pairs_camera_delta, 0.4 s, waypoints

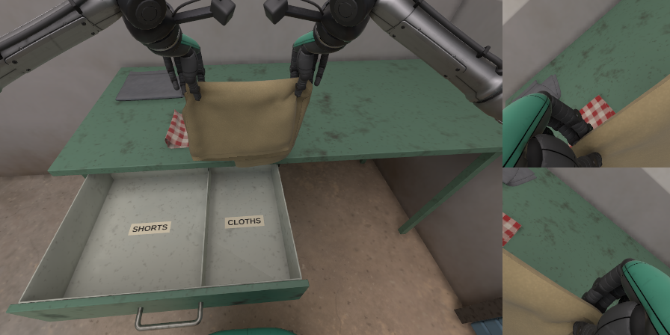R 101 -173 481, -5 64 77, -10 -77 63, 4, tips 14 39 124, 20 58 126, 3 58 126, -12 51 122, -28 52 109. L -117 -162 471, 3 64 77, -1 77 -64, 4, tips 17 -39 123, 23 -58 126, 5 -57 126, -13 -51 122, -27 -52 110. Base. Head -3 42. Camera 1311, 1 -67 -75

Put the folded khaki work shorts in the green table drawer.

R: position x=+1 y=-1 z=+0 rotation rx=+0.0 ry=+0.1 rz=+0.1 grip=-4 thumb thumb_x=+5 thumb_y=+28 thumb_z=-13 index index_x=+0 index_y=-18 index_z=-7 middle middle_x=+2 middle_y=-10 middle_z=-5 ring ring_x=+0 ring_y=+0 ring_z=-1 little little_x=+0 little_y=+0 little_z=+0 | L: position x=-1 y=+0 z=+0 rotation rx=+0.0 ry=-0.1 rz=+0.0 grip=-4 thumb thumb_x=+2 thumb_y=-27 thumb_z=-14 index index_x=-2 index_y=+19 index_z=-8 middle middle_x=+0 middle_y=+10 middle_z=-4 ring ring_x=+0 ring_y=+0 ring_z=+0 little little_x=+0 little_y=+0 little_z=+0 | base forward=-7 left=+108 turn_left=+0.5 | head pan=+0.1 tilt=-0.1
